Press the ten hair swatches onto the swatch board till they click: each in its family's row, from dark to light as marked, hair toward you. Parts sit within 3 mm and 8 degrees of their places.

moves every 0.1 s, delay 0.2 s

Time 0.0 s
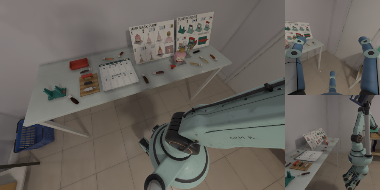C559 R654571280552506585580530448142t500418647i571541647m429541647e565509258

hold
R500503500
R500509500e500509500
R500517500e500518501
R501522499e500522501
R501520499e500520501
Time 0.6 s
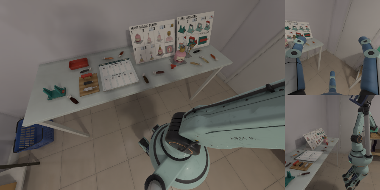C559 R654572280552506585580530448142t500418647i571541647m429541647e566507258

R499516501e499518501
R499508501e499510501
hold
hold
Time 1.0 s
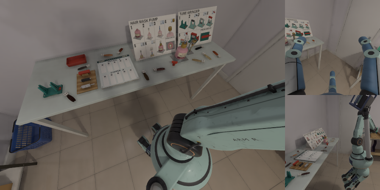C559 R654571280552506585580530448142t500418647i571541647m429541647e566508258

hold
hold
hold
B501498500
B504494500
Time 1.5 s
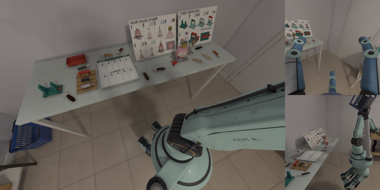C559 R654571280552506585580530448142t500418647i571541647m429541647e566508258

B507490500
B509486500
B512482500
B515478500
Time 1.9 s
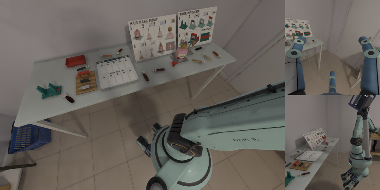C559 R654571280552506585580530448142t500418647i571541647m429541647e566508258

B517474500
B519471500
B520469500
B522467501
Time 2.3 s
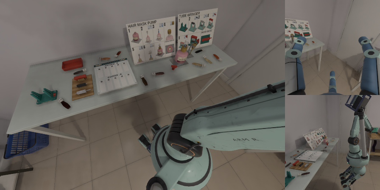C559 R654571280552506585580530448142t500418647i571541647m429541647e566508257

B523465501
B524463500
B525463500
B525463500
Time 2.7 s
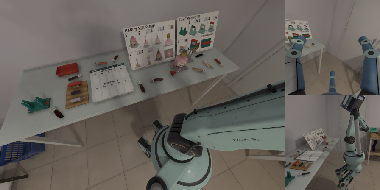C559 R654571280552506585580530448142t500418647i571541647m429541647e565508256

B525463500
B524464500
B523465500
B522466500
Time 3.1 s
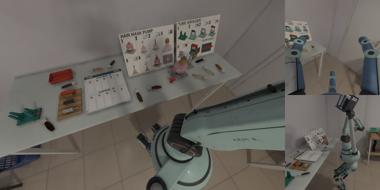C559 R654571280552506585580530448142t500418647i571541647m429541647e565508256

B520469501
B519471501
B517475500
B515478500
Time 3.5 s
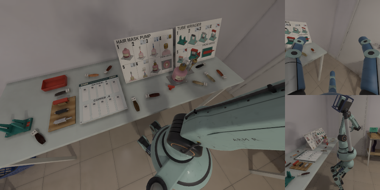C559 R654571280552506585580530448142t500418647i571541647m429541647e565508256

B512481500
B509485500
B507490500
B504494500
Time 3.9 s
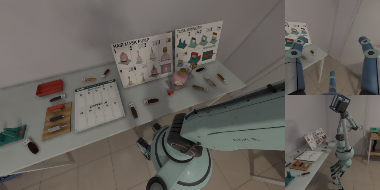C559 R654571280552506585580530448142t500418647i571541647m429541647e566508257

hold
hold
hold
hold
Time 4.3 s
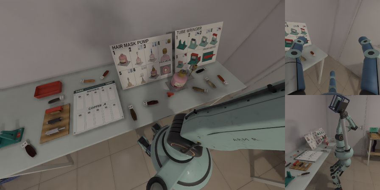C559 R654571280552506585580530448142t500418647i571541647m429541647e566508258

hold
hold
hold
R499503505498498501500t500508500i493496500m507496500
R497507513496496502500t500512500i490494500m510494500
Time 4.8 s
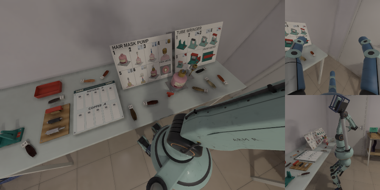C559 R654571280552506585580530448142t500418647i571541647m429541647e566508258

R493513524492493504500t500511500i490494500m510494500
R488519533488490505500t500509499i491495499m509495499
R483525539484487505500t500506500i491495500m509495500
R480530543480485505500t500505500i490495500m510495500
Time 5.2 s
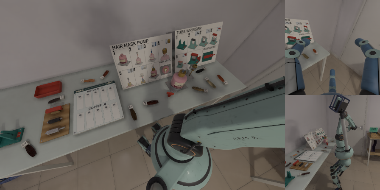C559 R652575286547514587582530451126t500429647i561535647m439535647e566508261

R477531542478484504500t500505500i490494500m510494500
R474531539476483503500t500507500i490494500m510494500
R472531536474482500500t500508500i490494500m510494500
R472530533473481497500t500508500i490494500m510494500
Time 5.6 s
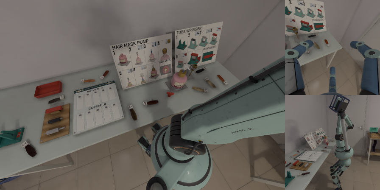C559 R643588304527541587590523462104t500436647i550529647m450529647e562507269

R473527530472479493500t500508500i490494500m510494500
R475524528471478489500t500508500i490494500m510494500
R479519528471477484500t500509500i491495500m509495500
R484515529473475482500t500511500i495497500m505497500
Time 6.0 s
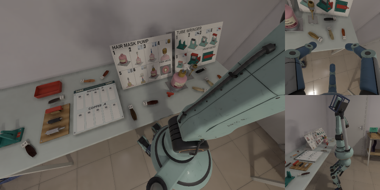C559 R630602318507573568598507483079t500446647i539522647m461522647e555507278

R488515532474474483500t500512500i496498500m504498500
R492518536475474487500i499499500m501499500
R493525539477475493500t500506499i489494497m511494497
R493532538479476499500t500504500i499500500m501500500
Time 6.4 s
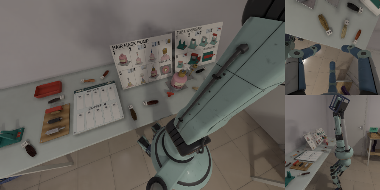C559 R623611331509593535596482523059t500459647i531518647m469518647e547507284

R495538528482483504500t500508498i491495497m509495497
R497540515487490507500t500502500i504502501m496502501
R499532506493496506500i504502501m496502501
R500520501
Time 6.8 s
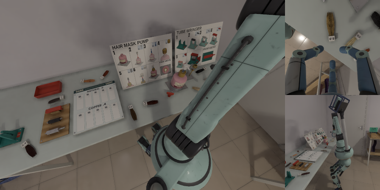C559 R620624345506600506582492557046t500466646i525515646m475515646e558513299

R499510499
R499503499500500500500
hold
hold
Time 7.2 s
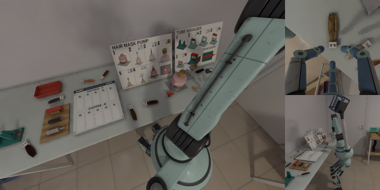C559 R619635347500600500580500560051t500467646i529517647m471517647e564518306

R499506500
R498513501
R498519502500499500500
R499521502
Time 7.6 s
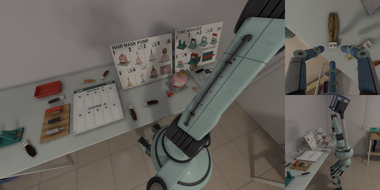C559 R619636347500600500580500560051t500467646i529517647m471517647e565518307

R499519500
R500513499
hold
R500501500
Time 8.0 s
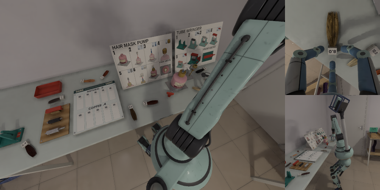C559 R618644347500600500579500561051t500467646i529517647m471517647e568521310

hold
hold
R500501500t500511500i489494500m511494500
hold
R500500500t500512500i489494500m511494500
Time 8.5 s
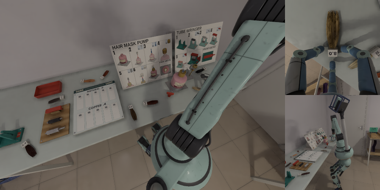C559 R618646347500600500579500561051t500467646i529517647m471517647e568522311

R500499500i495497499m505497499
Rt500506498i491495496m508495496
R500498500t500513493i482488489m516490490
R499492499t500520489i474483483m523486484
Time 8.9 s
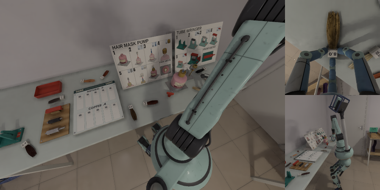C559 R618646347500600500579500561027t500478647i519512647m482510647e569522311

R497485496i477483484m519489488
R490474489t500513494i484486490m511495495
R481465482501499500500t500512494i486487491m509496496
R467464475502494498500t500513494i485486490m511495495
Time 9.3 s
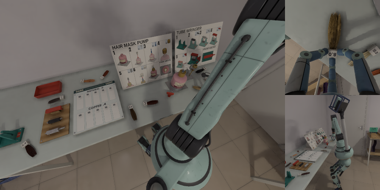C559 R617641346500600500579500561020t500480646i516512646m488506643e566520309

R454469472504488496500t500516492i482484488m514493492
R445479477505482495500t500518491i480483486m516492490
R441488484505477494500t500519490i479482485m517492489
R440495494505474495500m517492490
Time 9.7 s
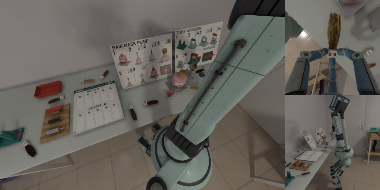C559 R601626335505600506571493571020t500479646i516511646m488507643e548510293

R439499502505472497500i479481485
R439502509503470498500
R441503513502470499500
R440504516501470500500
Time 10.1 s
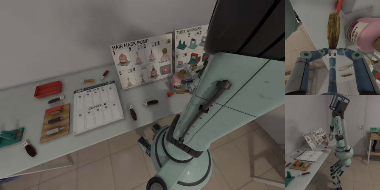C559 R575624334509598516537482591020t500479645i517511646m489507643e529506274

R440504516501470500500i479481484m515492491
R440503515501470500500
R439502514502469500500
R440501512504470501500
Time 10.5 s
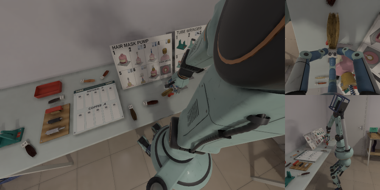C559 R549626340504598520493480598020t500479645i517511646m489507643e529506266

R438500510505470501500
R437499508506471501500
R437499506506472501500i479480484m514492492
R436498504504473501500
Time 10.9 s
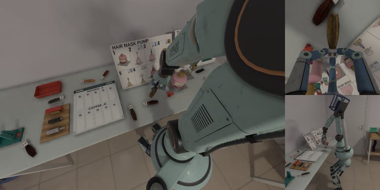C559 R522626345495597525452476584020t500479645i517511646m489507643e533506266

R435497503501474500500
R434497502497475498500
R433497500494476496500
R433497499491478494500t500520489i479480484m513493492
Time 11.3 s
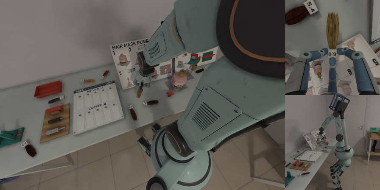C559 R494625346487596525423474558020t500479645i518510646m489506643e533506272

R434498498489480493500
R433501498488483493500
R432504498488484492500
R432510500489487493500
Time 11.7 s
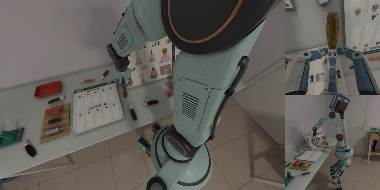C559 R466623345492599508407489534020t500479645i518510646m489506643e522510286

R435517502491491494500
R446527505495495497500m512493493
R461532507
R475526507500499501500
